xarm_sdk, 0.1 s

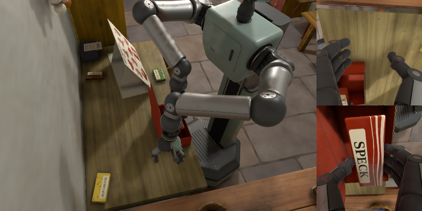R 400 40 968, 0 0 -100, -95 31 0, 54, tips 0 -37 145, 23 35 147, 0 35 147, -23 34 146. L 570 229 1011, 10 10 -99, 93 -36 6, 74, tips 0 47 145, 23 -44 147, 0 -45 147, -23 -44 147. Base. Camera 846 588 1961, -33 -51 -79, -85 53 1
right.set_servo_cartesian([399.6, 39.8, 968.0, -179.9, 0.1, -108.1])
right.set_gripper_position(364)
right.move_thumb(0.0, -37.2, 144.7)
right.move_index(23.0, 34.7, 146.9)
right.move_middle(0.0, 34.5, 146.8)
right.move_ring(-23.0, 34.5, 146.5)
left.set_servo_cartesian([570.5, 229.0, 1010.9, 176.8, -7.6, 69.1])
left.set_gripper_position(496)
left.move_thumb(0.0, 46.7, 145.4)
left.move_index(23.0, -44.1, 146.9)
left.move_middle(0.0, -44.6, 147.0)
left.move_ring(-23.0, -43.9, 146.8)
base.move(0.0, 0.0, 0.0)

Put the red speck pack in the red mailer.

right.set_servo_cartesian([403.4, 39.1, 962.8, -179.9, 0.1, -108.1])
right.set_gripper_position(266)
right.move_thumb(0.0, -28.9, 143.1)
right.move_index(23.0, 29.8, 146.4)
right.move_middle(0.0, 29.5, 146.2)
right.move_ring(-23.0, 31.1, 145.9)
left.set_servo_cartesian([570.7, 229.2, 1010.8, 176.9, -7.6, 69.1])
left.move_thumb(0.0, 46.4, 145.4)
left.move_index(23.0, -44.0, 146.9)
left.move_middle(0.0, -44.9, 147.0)
left.move_ring(-23.0, -44.3, 146.8)
base.move(0.0, 0.1, 0.0)
